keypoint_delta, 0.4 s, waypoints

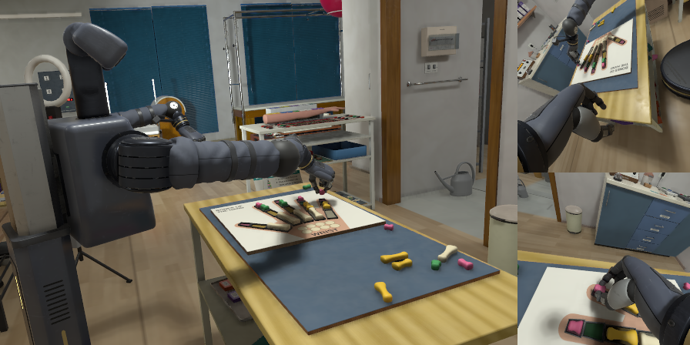R 188 401 1384, -1 93 38, 100 0 2, 3, tips 16 33 124, 16 58 126, 7 44 63, -10 42 56, -22 42 51. L -278 301 1583, 0 100 0, -79 0 61, 20, tips 15 -23 125, 15 -71 126, 7 -44 74, -10 -41 66, -21 -39 60. Base. Camera 463, -2 23 97, 100 8 0

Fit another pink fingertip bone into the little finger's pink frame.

R500509498506500499497500499t501511497i501489496r500500500l500500500 L500500500504500497496500503t500500500i499499500m500500500r500500500l500500500 B500500500
